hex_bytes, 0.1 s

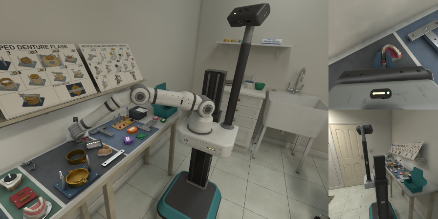R -525 612 864, -41 69 60, 82 0 57, 12. Base. Camera 645, 2 40 92, 100 -4 0

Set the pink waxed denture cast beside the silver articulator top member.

8507EF7BE83B7F67D7FFF800800800
